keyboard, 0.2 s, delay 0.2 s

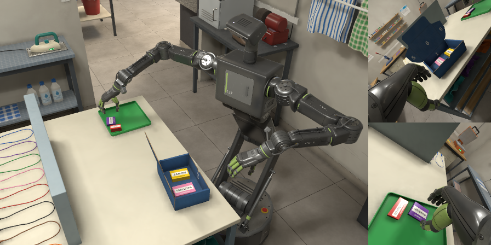R -415 1090 1581, 1 100 1, -98 1 -21, 57, tips 15 11 125, 21 83 126, 4 83 125, -13 83 121, -28 85 109. L 233 1021 1027, -17 99 0, 98 17 5, 66, tips 15 -6 124, 21 -88 126, 4 -87 125, -13 -88 122, -27 -89 109. Base. Camera 1180, 0 60 80, 100 0 0

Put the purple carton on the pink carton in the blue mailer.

R> a2 f25 x3
